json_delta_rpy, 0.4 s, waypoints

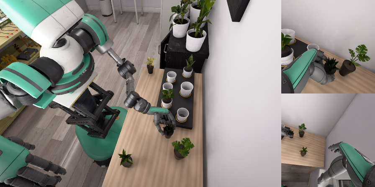R 372 -380 363, 2 14 -99, 99 -15 0, 96, tips 15 -12 123, 21 106 124, 4 106 125, -13 107 122, -28 104 102. L 611 -65 79, 59 -52 -61, -66 -75 0, 28, tips 15 -16 124, 15 -74 125, 6 -44 72, -10 -41 64, -21 -39 58. Camera 645 -356 723, -30 54 -79, 91 40 -7

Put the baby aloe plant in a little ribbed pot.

{"right": {"position": {"x": 0.0, "y": 0.5, "z": 0.3}, "thumb": {"thumb_x": 0.0, "thumb_y": 0.1, "thumb_z": 0.0}}, "left": {"position": {"x": -57.8, "y": 16.1, "z": 71.6}, "rotation": {"roll": -0.1, "pitch": 0.1, "yaw": -14.6}, "grip": 0.13, "thumb": {"thumb_x": 1.1, "thumb_y": -8.7, "thumb_z": -0.9}, "index": {"index_x": 0.6, "index_y": 7.1, "index_z": -0.9}, "middle": {"middle_x": 0.0, "middle_y": 0.0, "middle_z": -3.9}, "ring": {"ring_x": 0.0, "ring_y": 0.1, "ring_z": -4.2}, "little": {"little_x": 0.3, "little_y": 0.0, "little_z": -2.8}}}
